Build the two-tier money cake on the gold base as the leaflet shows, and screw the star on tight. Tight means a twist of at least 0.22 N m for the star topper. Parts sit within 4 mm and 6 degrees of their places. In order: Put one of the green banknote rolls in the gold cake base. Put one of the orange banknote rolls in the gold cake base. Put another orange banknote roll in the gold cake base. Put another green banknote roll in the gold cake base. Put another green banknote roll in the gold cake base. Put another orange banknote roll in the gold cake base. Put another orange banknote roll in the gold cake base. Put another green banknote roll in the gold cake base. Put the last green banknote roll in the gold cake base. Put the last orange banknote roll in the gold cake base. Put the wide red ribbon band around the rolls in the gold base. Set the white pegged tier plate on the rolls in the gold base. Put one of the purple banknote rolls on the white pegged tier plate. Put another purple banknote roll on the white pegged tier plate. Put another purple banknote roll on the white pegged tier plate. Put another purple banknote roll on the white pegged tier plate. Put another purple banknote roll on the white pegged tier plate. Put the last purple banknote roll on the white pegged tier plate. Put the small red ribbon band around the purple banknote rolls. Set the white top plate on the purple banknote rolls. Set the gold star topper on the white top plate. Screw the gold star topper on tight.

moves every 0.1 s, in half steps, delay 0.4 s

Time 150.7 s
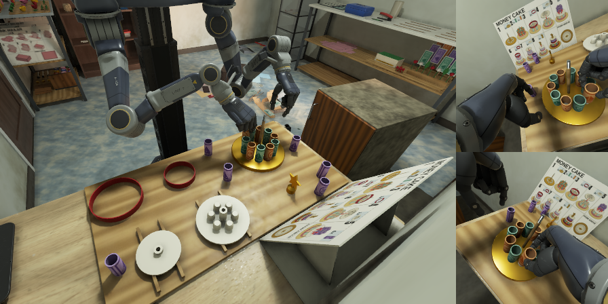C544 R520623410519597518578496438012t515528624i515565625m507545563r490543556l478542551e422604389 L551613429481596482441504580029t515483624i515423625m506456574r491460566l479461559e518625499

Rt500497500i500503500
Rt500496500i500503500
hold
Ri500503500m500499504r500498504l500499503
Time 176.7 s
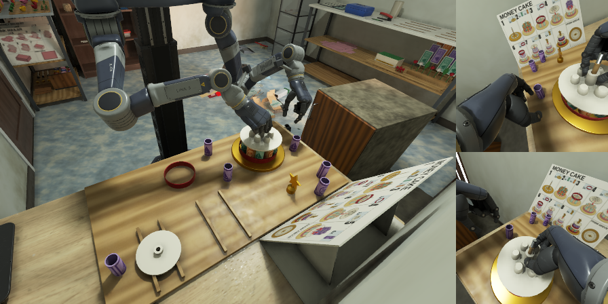C544 R533617404529591530578496438010t515530624i515565625m506545562r490542556l478542551e424586377 L564620427477595478441504581026t515482624i515425625m506457574r490460566l479461560e519625497

R497474501i500501500m500501505r500500502l501498503
R497454501t500496500i500504500m500500502r500500502l501499503e508472491
R497436501m500500502r500500502e509464489
R490448494r500500502e501474491 L500498493501502498500
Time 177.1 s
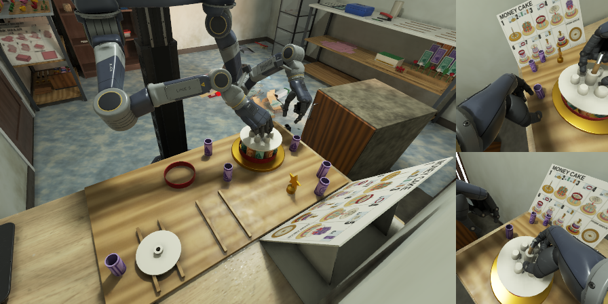C544 R533617404529591530578496438019t515523624i515571625m506543570r490541561l478540555e424586377 L564620427477595478441504581026t515482624i515425625m506457574r490460566l479461560e519625497

R480478483t500499500r500500502l500500501e485488491 L501498479503506495500t500501500
R463500461499502502500r500500502 L505500456507514488500
R447510442499504502500t500499500l500501501 L507500434509520485500
R433512429499504502500 L511500420511524481500
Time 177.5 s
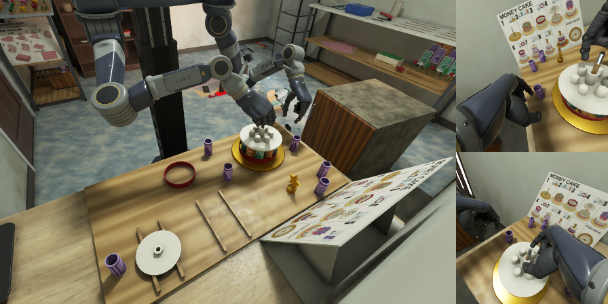C544 R533607404529591530578495438024t515520624i515574625m506543573r490541564l479538558e425581375 L564620427477595478441504581026t515482624i515425625m506457574r490460566l479461560e519625497

R429510424496504502500e417510489 L512502416511524478500i500499500
R428510423e420502493 L513502414507526476500
R428512423498504503500t500499500i500501500e421504499 L513500414506526475500
R428512423498504503500e425506504 L513500414506526475500
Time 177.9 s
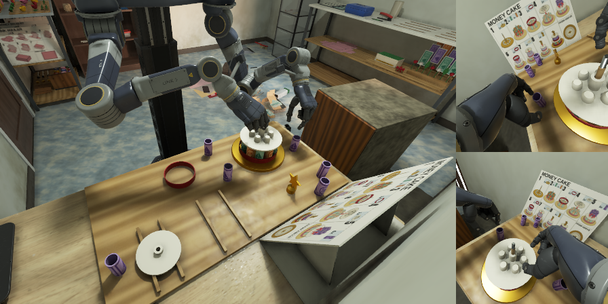C544 R524607394529591529577496436025t515519624i515575625m506543574r490541566l479539559e417581373 L567620416483598487452504588027t515482624i515425625m506457574r490460566l479461560e526621494

R428512423496504502500e429506508 L512502416506526475500t500501500
R428512423496504502500e433504510 L512504416504526474500
R428510423498504503500e439502512 L513504414502526473500
R428510423498504503500e447504514 L513502417500528474500
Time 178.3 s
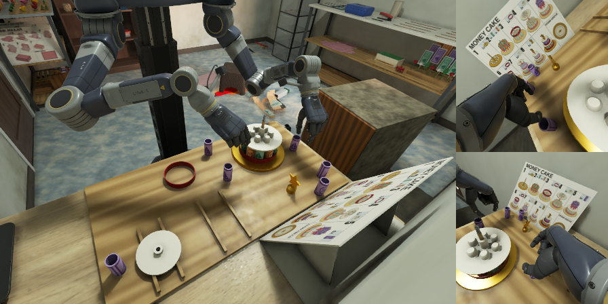C544 R509610376528592526575496434026t515519624i515575625m506543574r490541566l479539559e400582371 L571621398499600496471504596027t515482624i515424625m506457575r490460566l479461560e536613485

R429510421496504502500t500499500e451502515 L513502417498528476500i500499500
R429512421496504502500e458500514 L513504421498526476500
R429512424498504503500e464500513 L511504425496524476500
R429512424498504503500e471502513 L510502441495520481500
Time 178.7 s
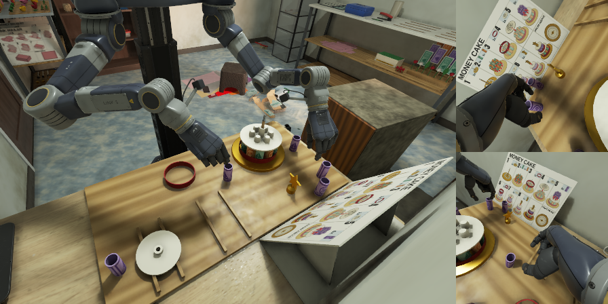C544 R495612361527593524574496432027t515518624i515576625m506543574r490541566l479539559e384584373 L574622381514599499488503599028t515483624i515424625m506457575r490460566l479461560e542605474

R428512423496504502500i500501500e475500510 L507500462497514486500
R429510424496504502500e480498509 L504500482
R429510424498504503500e488496504 L500500496
R429512424498504503500e495496501
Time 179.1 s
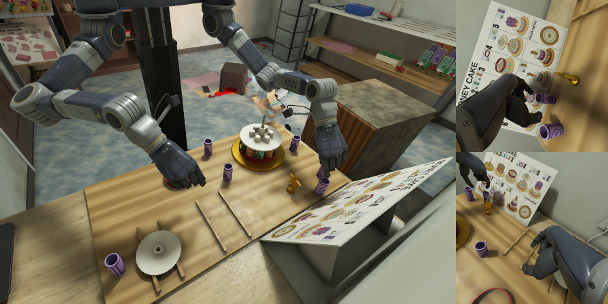C544 R478615341526594521571496430027t515517624i515576625m506543574r490541566l479539559e374584377 L578623361533594493511504599028t515483624i515423625m506457575r490460566l479461560e544596462

R429512424496504502500e498496499
R430510422496504502500e503492495
R430510422496506502500t501499500i500501500
R433510426496504502500 L499498502
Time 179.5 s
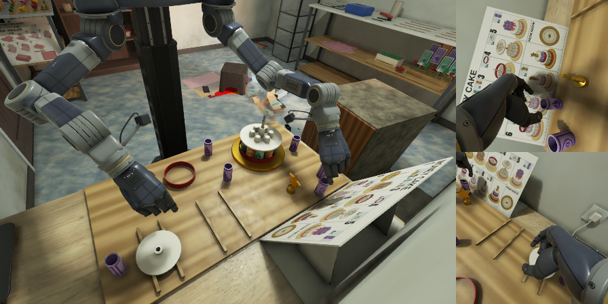C544 R462618324524595519570496428028t515517624i515576625m506543574r490541566l479539559e369584379 L579623357536593491515504599028t515483624i515423625m506457575r490460566l479461560e543593459

R436510433498504503500t500499500
R449506445498504503500
R466504463
R483502482
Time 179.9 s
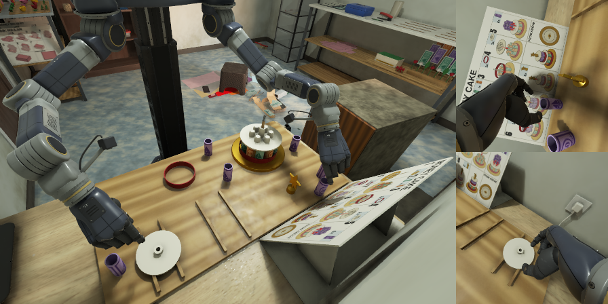C544 R447621306524596516567496426028t515517624i515577625m506543574r490541566l479539559e369583378 L579623357536593491515504599028t515483624i515423625m506457575r490460566l479461560e543593459

hold
hold
hold
hold
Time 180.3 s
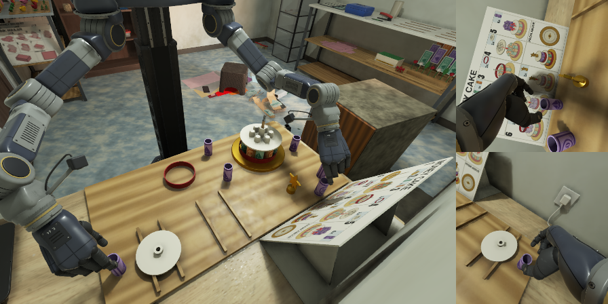C544 R437623295523596515566496425029t515517624i515577625m506543574r490541566l479539559e373581376 L579623357536593491515504599028t515483624i515423625m506457575r490460566l479461560e543593459

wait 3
R502496504
hold
hold
L501504503i500501500
L499510502t500498500i500503500
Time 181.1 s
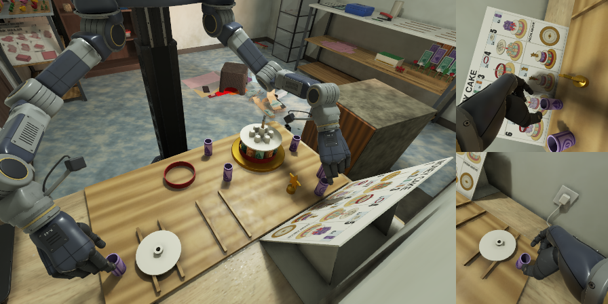C544 R437623294522596514566496425029t515517624i515577625m506543574r490541566l479539559e374580376 L579623357536593491515504599028t515483624i515423625m506457575r490460566l479461560e543593459

L498520503t500495500i500504500m500500499
L498526503t500497500m500500499
L501530503t500497500i500503500
L499528502t500492499i500508499m500500498r500500498l500500498
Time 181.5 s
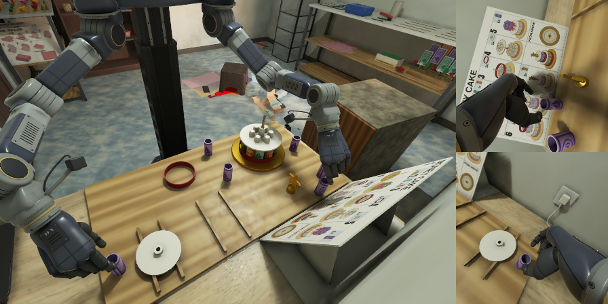C544 R437623295522596514566496425029t515517624i515577625m506543574r490541566l479539559e374580376 L579623357536593491515504599028t515483624i515423625m506457575r490460566l479461560e543593459

L499520502t500498500i500502500m500500501r499500500l501500500
L499512502t500494499i500506499m500500499r500500499l500500499
L500506504t500497500i500503500m500500502r500500501l500500501
L500504504
